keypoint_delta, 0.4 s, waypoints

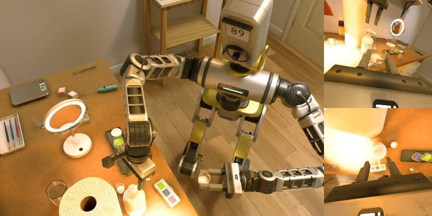R -82 764 390, -11 99 -10, -64 0 76, 48. L 137 839 429, -100 0 5, 5 0 100, 39. Base. Camera 1706, 0 75 67, 100 0 0

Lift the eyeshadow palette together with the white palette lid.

R517506515504503507535503527 L500500500498500462502500538 B500500500
